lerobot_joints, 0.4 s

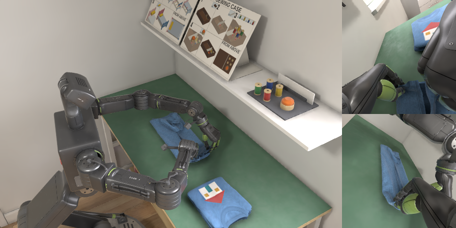R joints 90 45 -97 105 95 -40 -8, 483 -66 62, 4 12 -99, 42 90 12, 0, tips 13 41 124, 21 48 125, 3 50 126, -12 47 122, -28 49 109. L joints 84 7 -80 55 82 -61 -4, 612 -50 61, -6 4 -100, -63 78 7, 0, tips 16 -37 125, 22 -52 126, 3 -47 126, -12 -47 122, -27 -49 110. Torso joints 302. Base. Camera 74 -1245 1239, 23 78 -59, 95 -32 -6
{"right_j1.pos": 90.4, "right_j2.pos": 44.9, "right_j3.pos": -97.3, "right_j4.pos": 104.6, "right_j5.pos": 94.8, "right_j6.pos": -39.5, "right_j7.pos": -8.2, "right_grip.pos": 0, "right_thumb_x.pos": 12.9, "right_thumb_y.pos": 40.6, "right_thumb_z.pos": 124.4, "right_index_x.pos": 21.1, "right_index_y.pos": 48.4, "right_index_z.pos": 125.0, "right_middle_x.pos": 2.7, "right_middle_y.pos": 50.3, "right_middle_z.pos": 125.9, "right_ring_x.pos": -12.2, "right_ring_y.pos": 46.9, "right_ring_z.pos": 121.9, "right_little_x.pos": -28.0, "right_little_y.pos": 48.9, "right_little_z.pos": 109.1, "left_j1.pos": 83.5, "left_j2.pos": 6.7, "left_j3.pos": -79.9, "left_j4.pos": 55.4, "left_j5.pos": 82.3, "left_j6.pos": -60.8, "left_j7.pos": -3.5, "left_grip.pos": 0, "left_thumb_x.pos": 16.1, "left_thumb_y.pos": -36.9, "left_thumb_z.pos": 124.9, "left_index_x.pos": 22.2, "left_index_y.pos": -52.1, "left_index_z.pos": 126.2, "left_middle_x.pos": 3.0, "left_middle_y.pos": -47.2, "left_middle_z.pos": 125.6, "left_ring_x.pos": -12.2, "left_ring_y.pos": -46.6, "left_ring_z.pos": 122.0, "left_little_x.pos": -27.3, "left_little_y.pos": -48.5, "left_little_z.pos": 109.7, "t1.pos": 302.3, "forward.pos": 0.0, "left.pos": 0.0, "turn_left.pos": 0.0}

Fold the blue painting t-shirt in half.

{"right_j1.pos": 91.7, "right_j2.pos": 44.1, "right_j3.pos": -95.5, "right_j4.pos": 104.9, "right_j5.pos": 96.8, "right_j6.pos": -41.2, "right_j7.pos": -7.4, "right_grip.pos": 0, "right_thumb_x.pos": 19.8, "right_thumb_y.pos": 77.3, "right_thumb_z.pos": 104.1, "right_index_x.pos": 18.6, "right_index_y.pos": 27.9, "right_index_z.pos": 114.6, "right_middle_x.pos": 4.7, "right_middle_y.pos": 37.3, "right_middle_z.pos": 119.9, "right_ring_x.pos": -12.2, "right_ring_y.pos": 46.8, "right_ring_z.pos": 121.9, "right_little_x.pos": -27.9, "right_little_y.pos": 48.8, "right_little_z.pos": 109.1, "left_j1.pos": 84.6, "left_j2.pos": 8.9, "left_j3.pos": -78.3, "left_j4.pos": 57.3, "left_j5.pos": 83.5, "left_j6.pos": -62.5, "left_j7.pos": -4.0, "left_grip.pos": 0, "left_thumb_x.pos": 20.3, "left_thumb_y.pos": -74.5, "left_thumb_z.pos": 105.4, "left_index_x.pos": 18.5, "left_index_y.pos": -30.3, "left_index_z.pos": 115.8, "left_middle_x.pos": 5.4, "left_middle_y.pos": -36.5, "left_middle_z.pos": 119.0, "left_ring_x.pos": -12.2, "left_ring_y.pos": -46.5, "left_ring_z.pos": 122.0, "left_little_x.pos": -27.2, "left_little_y.pos": -48.5, "left_little_z.pos": 109.7, "t1.pos": 302.3, "forward.pos": 0.0, "left.pos": 0.0, "turn_left.pos": 0.0}
